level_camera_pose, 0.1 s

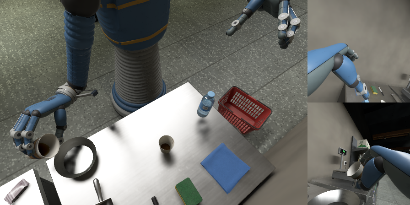R -398 666 239, -3 45 -89, -51 -78 -37, 63, tips 27 29 198, 37 119 199, 7 117 199, -22 115 194. L 381 408 585, -49 44 -75, -66 37 65, 154, tips 26 17 196, 37 -167 198, 7 -168 200, -22 -169 194. Camera 797, 2 83 56, 100 -2 0
R400667310497545411449422463063t500500500i500500500m500500500r500500500 L595602396451544425434537565154t500500500i500500500m500500500r500500500

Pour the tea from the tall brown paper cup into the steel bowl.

R402667309494548412463418457048t501506500i500496500m500498499
